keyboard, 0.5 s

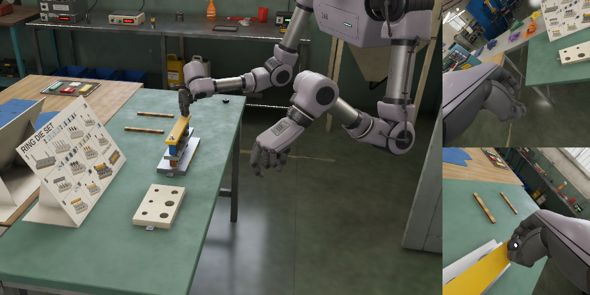R -136 717 1598, -1 100 -1, -29 0 96, 25, tips 15 27 124, 22 67 125, 5 68 126, -12 43 55, -28 40 51. L 128 555 903, 0 100 0, 94 0 35, 36, tips 15 -21 124, 23 -72 125, 5 -72 126, -11 -40 66, -27 -37 59. Base. Camera 869, 1 48 88, 100 -2 0

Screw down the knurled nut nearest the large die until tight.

R> f1 w2 e41 x15 thumb 0 3 -2
